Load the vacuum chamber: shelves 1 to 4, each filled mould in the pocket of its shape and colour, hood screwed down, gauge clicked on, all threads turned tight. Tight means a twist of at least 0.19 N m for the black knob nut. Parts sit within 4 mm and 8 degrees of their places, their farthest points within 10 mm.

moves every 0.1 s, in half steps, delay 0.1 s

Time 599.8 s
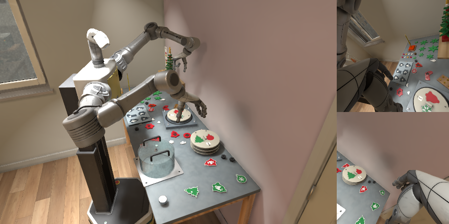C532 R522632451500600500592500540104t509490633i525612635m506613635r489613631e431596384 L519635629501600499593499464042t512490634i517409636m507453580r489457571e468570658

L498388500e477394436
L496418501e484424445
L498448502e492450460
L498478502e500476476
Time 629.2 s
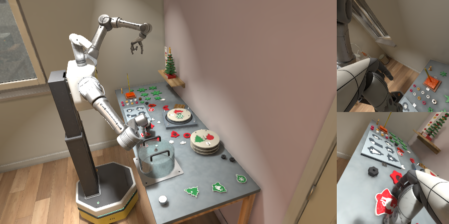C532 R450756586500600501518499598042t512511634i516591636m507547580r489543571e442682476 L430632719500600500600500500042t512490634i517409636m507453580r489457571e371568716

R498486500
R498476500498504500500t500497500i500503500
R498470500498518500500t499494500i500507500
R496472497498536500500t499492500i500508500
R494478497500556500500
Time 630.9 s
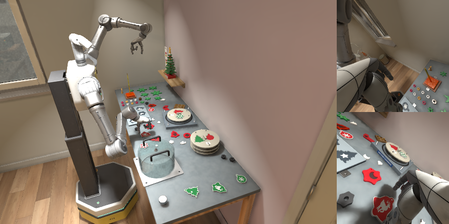C532 R449746585500600500590500544054t511503634i516599636m507547580r489543571e418710486 L430632719500600500600500500042t512490634i517409636m507453580r489457571e371568716

R498526500501508496500
R498538500501508496500e483510505
R498538500500506498500t500501500i500499500e487508504
R498534500t501504500i500496500e489506504
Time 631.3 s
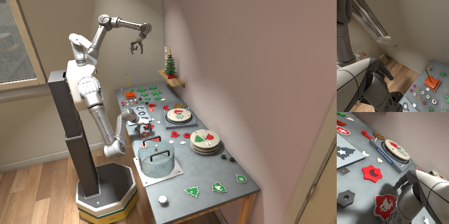C532 R449752585502600500592498540054t511503634i516599636m507547580r489543571e416712487 L430632719500600500600500500042t512490634i517409636m507453580r489457571e371568716

R498528498500502500500e492504501
R498514498t501504500i500496500
Rt501504500i500496500
R498500500t501504500i500496500
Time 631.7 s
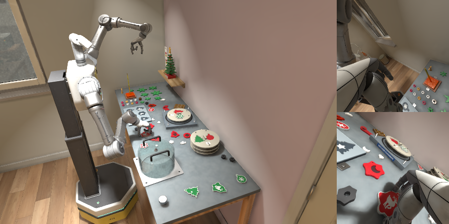C532 R449757585501600500592499538048t511506634i516594636m507547580r489543571e414712488 L430632719500600500600500500042t512490634i517409636m507453580r489457571e371567716

Rt501505500i500496500
Ri500496500 L498498498
Rt500503500i500497500
Rt500506500i500495500m500500497r500500497
Rt500506500
Rt500507500i500495500m500500496r500500497
Rt500507500m500500497r500500497
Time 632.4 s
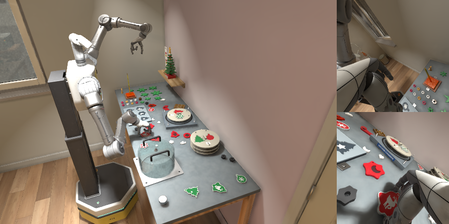C532 R449757585501600500592499538045t512508634i516591636m507547578r489543569e414712488 L430632719500600500600500500042t512490634i517409636m507453580r489457571e371567716

Rt500507500m500500497r500500497
Rt500507500m500500497r500501497
R498498500
R498488500
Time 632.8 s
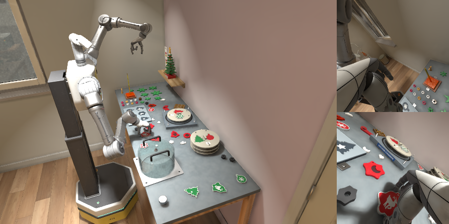C532 R449757585501600500592499539045t512508634i516591636m507547574r489544565e414712488 L430632719500600500600500500042t512490634i517409636m507453580r489457571e371567716

R500472500
R507452505
R520440517500498502500
R546440543500494502500e568492547
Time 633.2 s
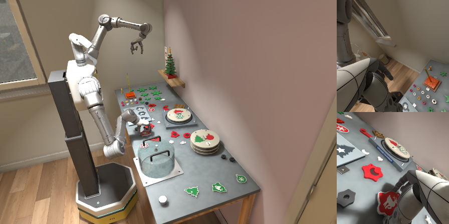C532 R450750586501600500592499539045t512508634i516591636m507547573r489544564e417712490 L430632719500600500600500500042t512490634i517409636m507453580r489457571e371567716

R571450565500492500500t500506500i501495500m500500499r500501499e587488566
R587460580500490500500t500506500e591484579
R588466584500490500500t500506500e585480580
R590466587502490500500t500506500e579474581
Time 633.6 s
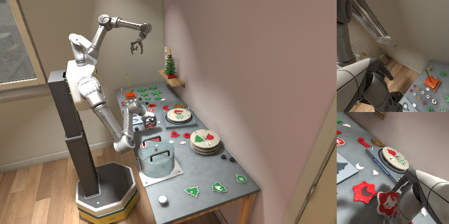C532 R462742598500600500590500543045t512508634i517591636m507547572r489545564e430710500 L430632719500600500600500500042t512490634i517409636m507453580r489457571e371568716

R590468585502490498500t500506500e573470580
R590470585502490498500t500506500e567466579
R592474585500490498500t500506500e563462580
R592480585500490498500e556460581
